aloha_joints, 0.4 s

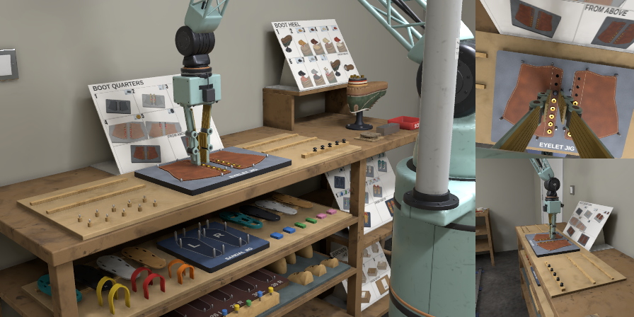R joints -2 44 104 0 32 2, 801 23 58, 0 0 -100, 0 -100 0, 21. Torso joints 161. Camera -433 1061 477, 69 -67 -26, -70 -71 -2
[-0.029, 0.774, 1.816, 0.004, 0.552, 0.031, 0.12, 0.161]

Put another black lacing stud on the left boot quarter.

[-0.029, 0.757, 1.815, 0.003, 0.569, 0.031, 0.14, 0.161]
